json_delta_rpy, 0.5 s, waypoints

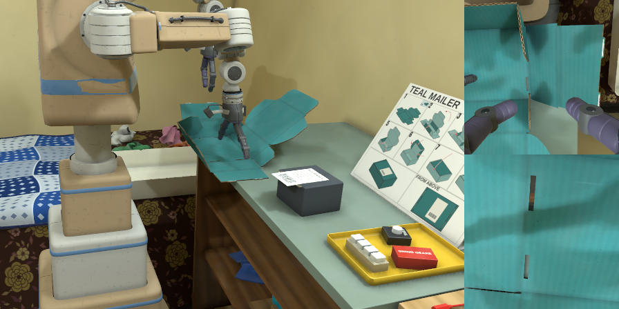R 400 -39 848, 5 -3 -100, -3 100 -3, 126, tips 0 -101 127, 0 101 129. L 391 192 994, 0 0 -100, 3 100 0, 44, tips 0 30 146, 0 -30 147. Base. Camera -111 -1331 1336, 35 87 -34, 94 -35 5

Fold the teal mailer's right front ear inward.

{"right": {"position": {"x": -6.2, "y": -24.0, "z": 37.0}, "thumb": {"thumb_x": 0.0, "thumb_y": 14.2, "thumb_z": 12.1}, "index": {"index_x": 0.0, "index_y": -15.1, "index_z": 9.4}}, "left": {"position": {"x": 0.1, "y": -54.7, "z": -9.9}, "rotation": {"roll": 0.4, "pitch": -3.3, "yaw": 0.1}, "grip": 0.59, "thumb": {"thumb_x": 0.0, "thumb_y": 16.0, "thumb_z": 0.0}, "index": {"index_x": 0.0, "index_y": -15.0, "index_z": 0.0}}}
